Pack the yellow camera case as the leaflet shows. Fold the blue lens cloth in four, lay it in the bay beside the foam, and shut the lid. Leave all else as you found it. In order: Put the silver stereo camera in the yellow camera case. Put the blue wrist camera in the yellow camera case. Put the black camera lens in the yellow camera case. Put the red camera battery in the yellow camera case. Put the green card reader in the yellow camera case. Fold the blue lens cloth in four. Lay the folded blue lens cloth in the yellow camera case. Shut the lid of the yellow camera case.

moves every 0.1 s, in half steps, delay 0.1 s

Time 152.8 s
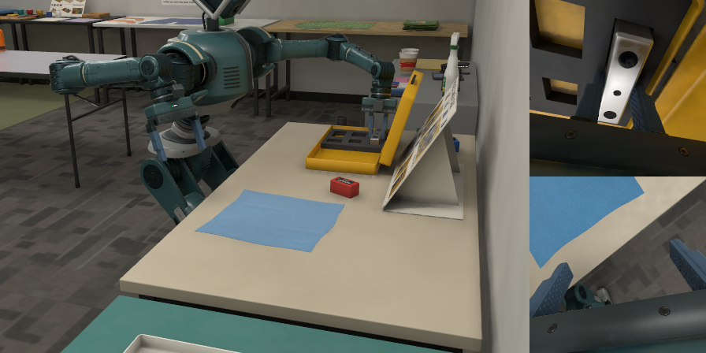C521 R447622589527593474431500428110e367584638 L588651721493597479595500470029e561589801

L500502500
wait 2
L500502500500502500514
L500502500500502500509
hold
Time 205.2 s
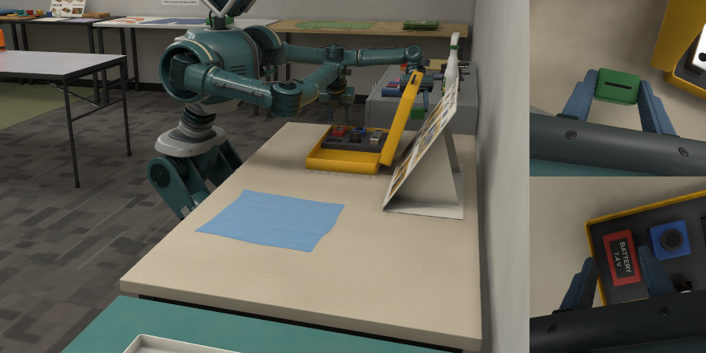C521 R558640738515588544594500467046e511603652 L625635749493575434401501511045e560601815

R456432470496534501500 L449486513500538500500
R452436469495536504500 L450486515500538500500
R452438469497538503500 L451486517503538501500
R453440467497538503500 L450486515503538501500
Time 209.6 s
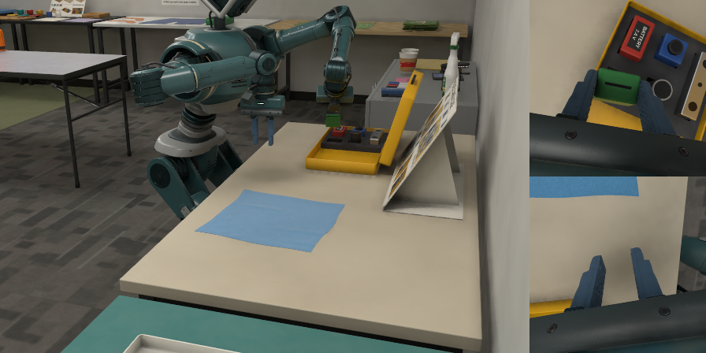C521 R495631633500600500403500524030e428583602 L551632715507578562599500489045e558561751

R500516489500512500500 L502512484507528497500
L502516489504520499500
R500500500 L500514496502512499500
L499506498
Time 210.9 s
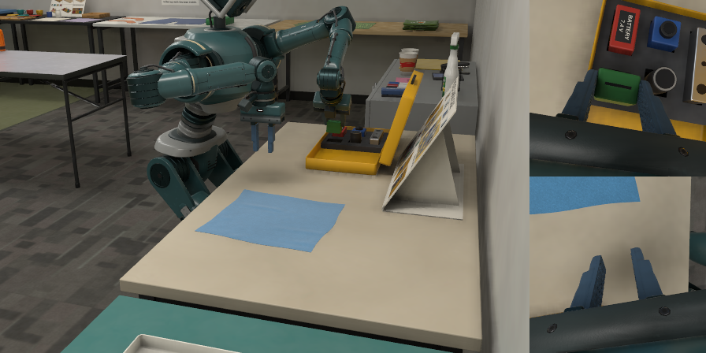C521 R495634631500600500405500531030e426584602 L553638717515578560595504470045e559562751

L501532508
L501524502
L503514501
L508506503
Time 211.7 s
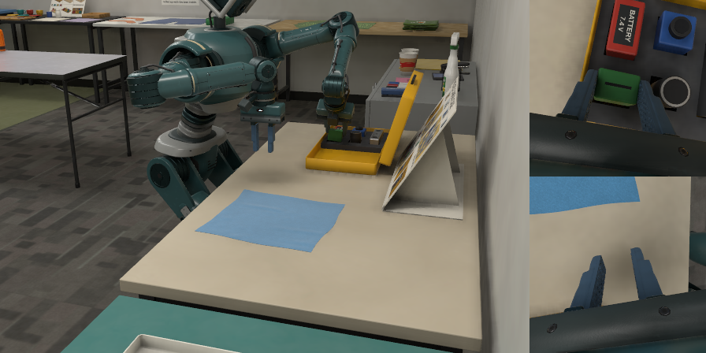C521 R495634631500600500405500531030e426584602 L554646721513580558595507470045e561567754

L494514496509500486500
L497512497506500489500
L497510499505500496500
L500506500502500499500
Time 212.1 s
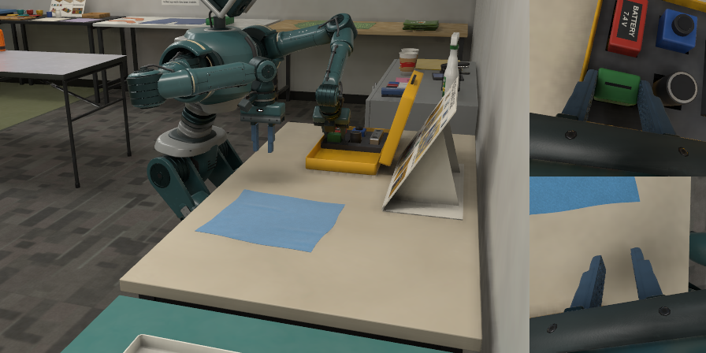C521 R495634631500600500405500531030e426584602 L553649720520575563595500470045e559568747

hold
hold
hold
L499500498500500500514
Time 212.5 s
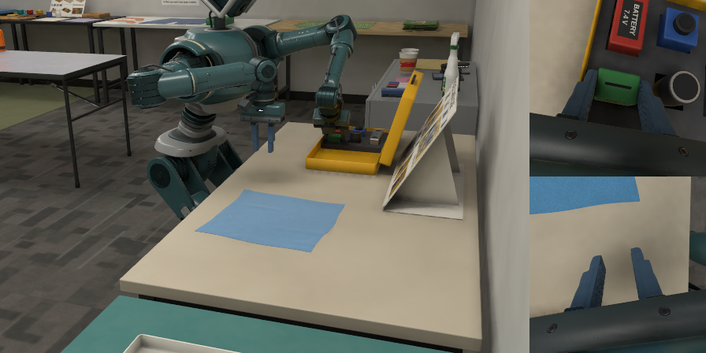C521 R495634631500600500405500531030e426584602 L553650720520574564595500470045e559568746

L499500498500500500507
L498500501
hold
R500506500 L499492498
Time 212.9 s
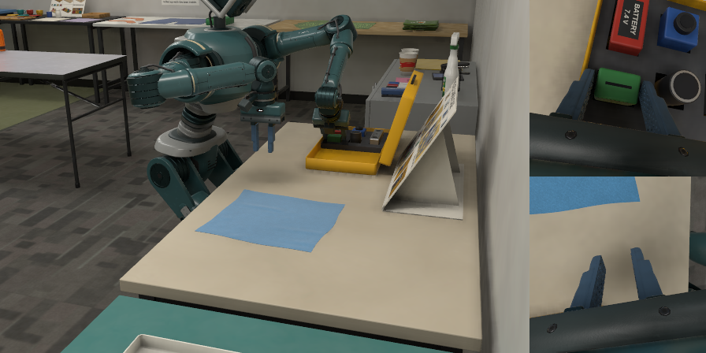C521 R495634631500600500405500531030e426584602 L553650720520574564595500470052e559568746

R500516500 L500480494
R500530500 L498462490
R500542500 L497442486
R500544500 L483442479494500502478
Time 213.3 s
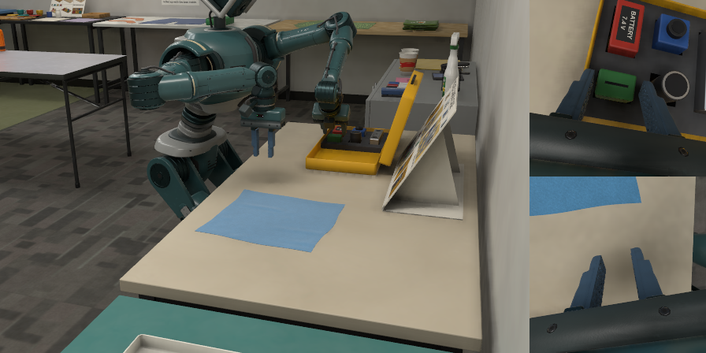C521 R495639631500600500405500531030e426585602 L553644719520574564595500470052e558566747

R500536500 L462464469482500505500e492470507
R500520500499500498500 L450482466475500508500e495476508
R500508500 L448486464473500508500
R500502500 L456484470477500507500
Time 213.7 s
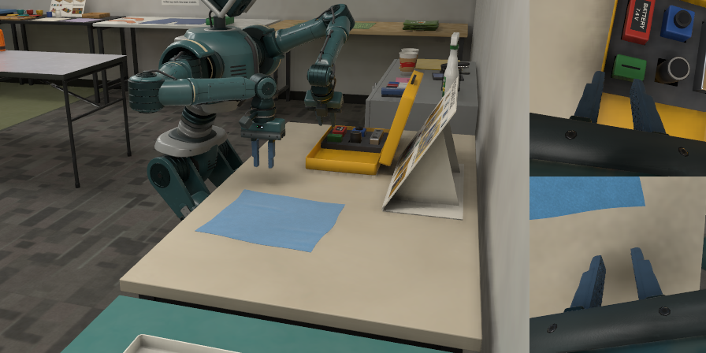C521 R495645631500600500405500531030e426587602 L544636712517583553595500470030e557560748

L468486478483500506500
L482490488491500504500
L493496494
hold
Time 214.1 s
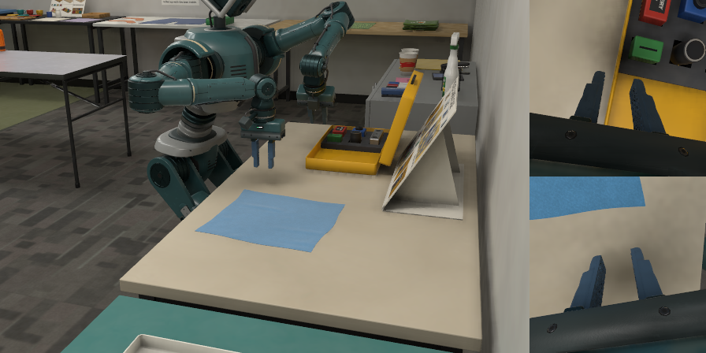C521 R495645631500600500405501531030e426587602 L538634708514589544595500470030e556558750

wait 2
B500499500
B500496499
B501492498
B502487497
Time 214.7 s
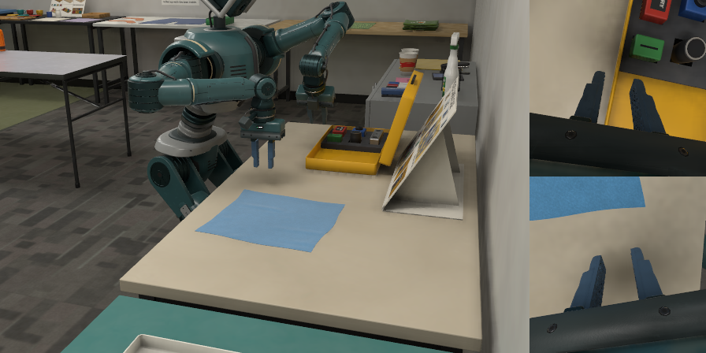C521 R495645630500600500405501531030e426587601 L538634708514589544595500470030e556558749

L500500500 B503482497
B503478496
B504475495
B504472494
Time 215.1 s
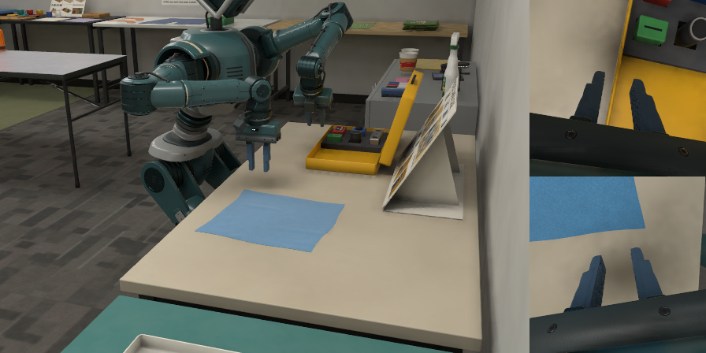C521 R491645623500600500405501532030e422587594 L535634700515589544595500469030e554558741

B504469494
B505466494
B505465494
B505463493
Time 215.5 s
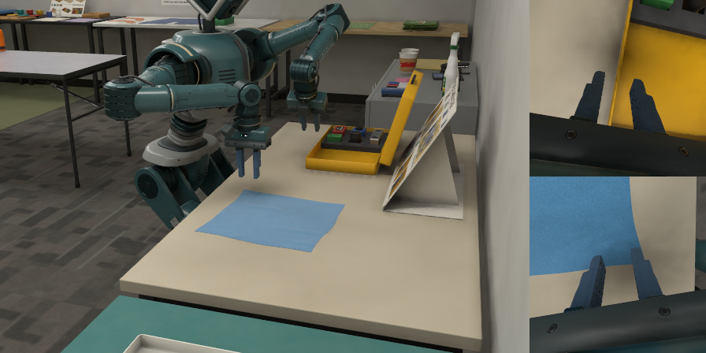C521 R485645610501600500406501534030e415587582 L530634686515589543594500467030e549558726

B505463492
B505462493
B505463493
B505464493
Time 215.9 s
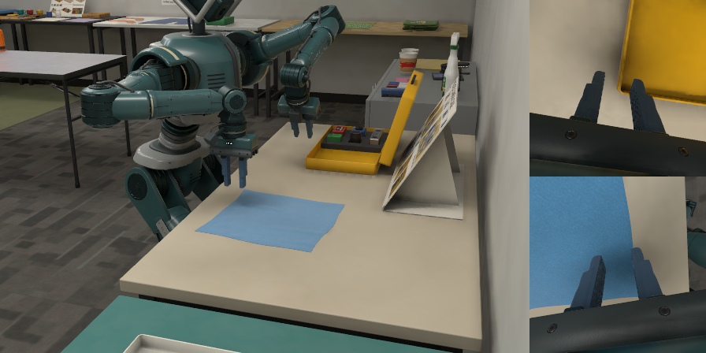C521 R476645593501600500407501536030e406587568 L524634668516589543594500465030e544558709

B505465493
B505467494
B505470494
B504473495
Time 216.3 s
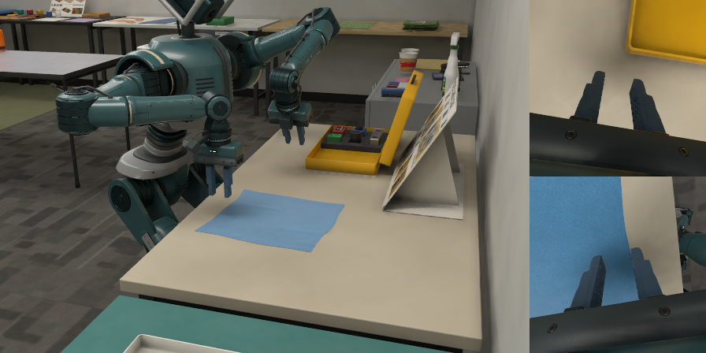C521 R468645578501600500407501538030e397587554 L517634652517589543593500463030e538558692

B503476495
B503479496
B503483497
B502488498
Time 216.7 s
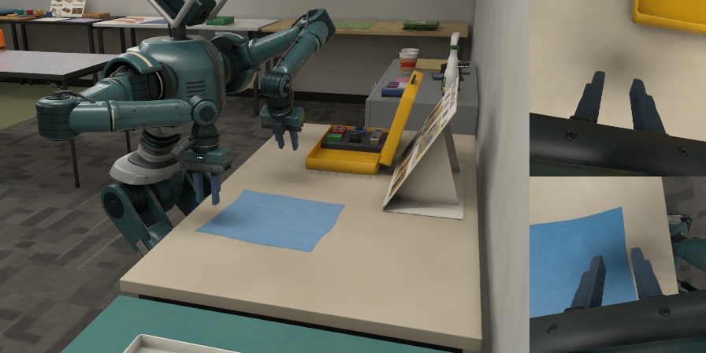C521 R462645568501600500408501539030e391587545 L512634641518589543592500462030e534558681

B501493498
hold
hold
hold
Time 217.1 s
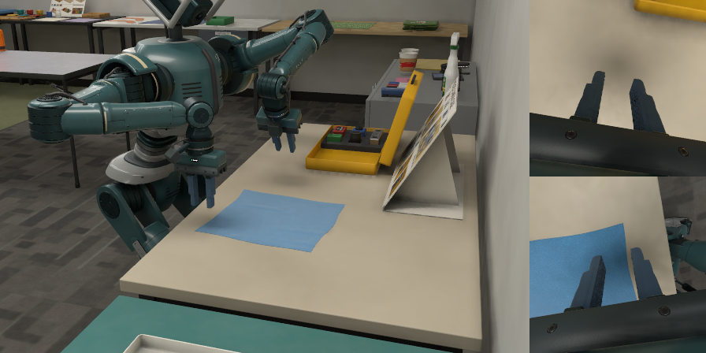C521 R460645564501600500408501540030e389587542 L511634637518589542592500461030e532558677

hold
hold
R500510500 L488506493495500503500
R500518500 L474514484489500505500
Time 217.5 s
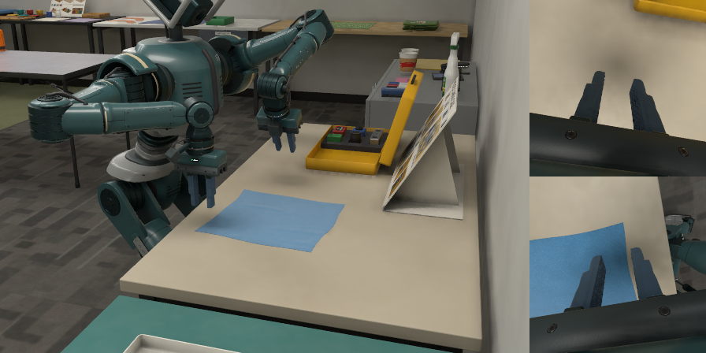C521 R460646564501600500408501540030e389587542 L511634637518589542592500461030e532558677

R499522498 L455524473479500508500
R499520498 L440530465472500512500
R500512500 L430530459469502513500
L427530456467502514500e498512487
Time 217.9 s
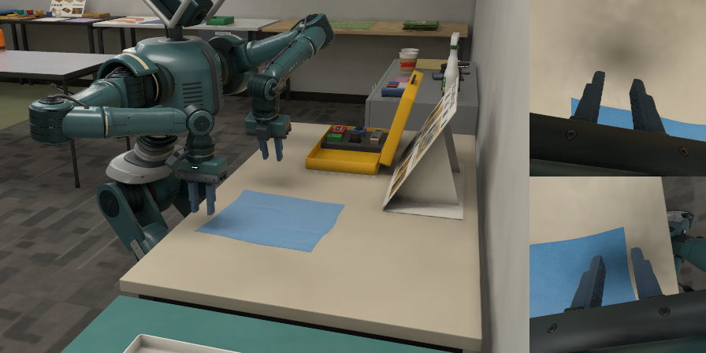C521 R460650564500600500408500540030e389588542 L500639631512596527592500461030e533561676

L429528457467500514500
R500500500 L436526460469500513500
L453528472478500511500
L472528485487500506500
